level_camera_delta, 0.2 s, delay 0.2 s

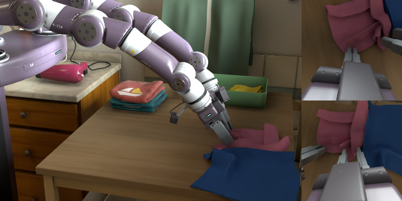R 208 532 1146, 57 82 5, 8 0 -100, 30. L 231 553 1263, 40 85 -35, -66 0 -75, 6. Base. Camera 1383, 0 34 94, 100 1 0

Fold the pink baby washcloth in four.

R501515499 L499504500500500501498 B500500500
